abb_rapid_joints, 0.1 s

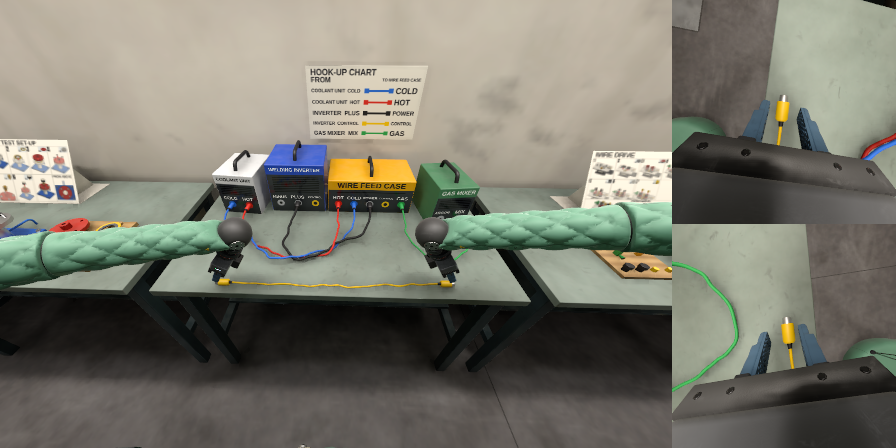R joints 91 53 -116 122 -117 96 -24, 623 -335 870, 6 -50 -86, -99 -12 0, 40. L joints 71 65 -93 125 -124 105 -30, 587 403 870, 2 50 -87, 100 -4 0, 39. Torso joints 705. Base. Head 3 40. Camera 146 5 1472, 76 4 -65, 5 -100 0
T_ROB_R: MoveAbsJ [91.2,53.4,-116.1,122.4,-116.7,95.9,-23.6], vmax, fine, tool0;
T_ROB_R: g_MoveTo 39.5;
T_ROB_L: MoveAbsJ [71.0,64.5,-92.9,125.2,-123.6,104.7,-30.1], vmax, fine, tool0;
T_ROB_L: g_MoveTo 39.3;
Set_torso [704.6];
Set_base [0.0,0.0,0.0];
Set_head [2.9,40.3];

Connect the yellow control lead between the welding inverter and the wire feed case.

T_ROB_R: MoveAbsJ [90.9,53.6,-116.2,122.4,-116.7,96.0,-22.9], vmax, fine, tool0;
T_ROB_L: MoveAbsJ [70.6,64.4,-92.9,125.1,-123.4,105.0,-28.9], vmax, fine, tool0;
